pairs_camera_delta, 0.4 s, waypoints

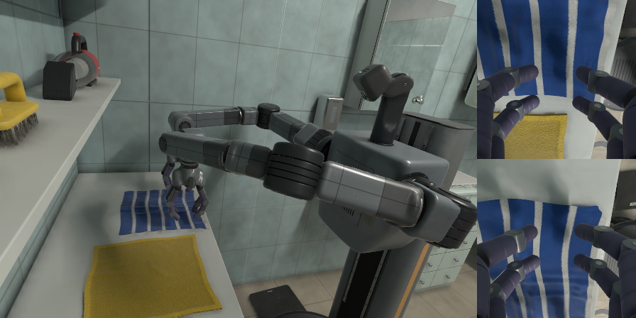R -247 114 1158, -11 93 35, 95 -1 32, 45, tips 22 -32 176, 22 32 176, -22 33 176, -22 -32 176. L -186 187 978, -13 93 34, 94 1 33, 45, tips 22 32 176, 22 -32 176, -22 -32 176, -22 32 176. Camera 1445, 11 -93 -35

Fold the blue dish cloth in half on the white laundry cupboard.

R: position x=-1 y=+26 z=+13 rotation rx=-0.5 ry=+0.4 rz=+0.0 grip=+1 thumb thumb_x=+0 thumb_y=+0 thumb_z=+0 index index_x=+0 index_y=+0 index_z=+0 middle middle_x=+0 middle_y=+0 middle_z=+0 ring ring_x=+0 ring_y=+0 ring_z=+0 | L: position x=+0 y=+28 z=+9 rotation rx=+0.4 ry=+0.1 rz=-0.7 grip=+1 thumb thumb_x=+0 thumb_y=+0 thumb_z=+0 index index_x=+0 index_y=-1 index_z=+0 middle middle_x=+0 middle_y=+0 middle_z=+0 ring ring_x=+0 ring_y=+0 ring_z=+0
